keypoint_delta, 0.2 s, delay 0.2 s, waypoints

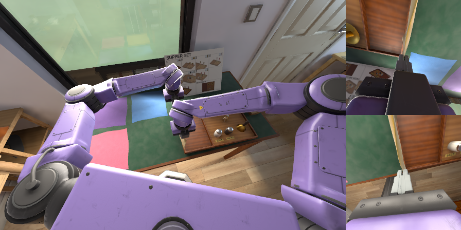R 48 524 214, 8 100 2, 98 -8 21, 2. L 11 524 390, 7 100 1, -98 7 -20, 2. Base. Head 10 58. Camera 690, 0 85 53, 100 0 0

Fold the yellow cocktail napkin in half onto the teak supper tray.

R569503521501500500510498502 L569503520501500502510498504 B500500500 E500500
